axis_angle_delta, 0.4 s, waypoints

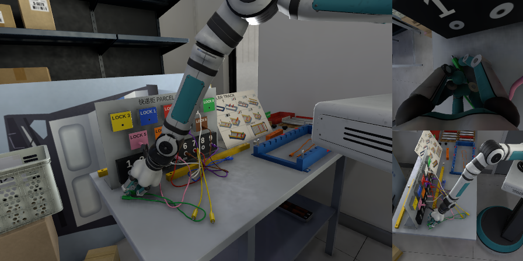R 528 579 14, 38 53 -75, -51 -56 -65, 25, tips 0 16 122, 16 -5 147, -15 -21 76, 12 -15 98, -16 -4 146. Base. Camera -130 504 386, 94 -23 -27, -26 -96 -7

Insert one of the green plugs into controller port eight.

position: -0.9 -0.3 0.8; rotation: 0.38 0.90 0.23 1.6; gripper: 3.2; thumb: 0.0 1.2 -2.0; index: 0.0 0.0 0.0; middle: 0.2 0.3 1.6; ring: 0.0 -0.2 -0.5; little: 0.0 0.0 0.0
